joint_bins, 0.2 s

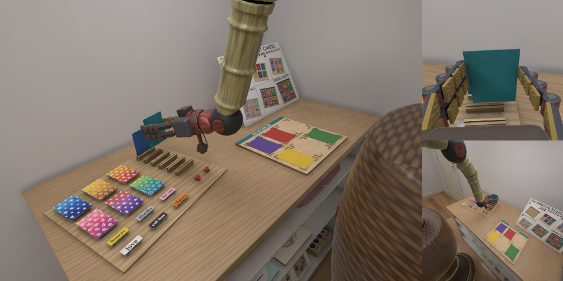R joints 3 31 74 59 -12 -57 3, 771 15 125, 94 13 -30, 14 -99 1, 76. Torso joints 413. Base. Camera 118 435 489, 61 -62 -49, -73 -68 -5

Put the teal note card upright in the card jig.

137 111 127 145 136 153 114 143 128 128 128 128
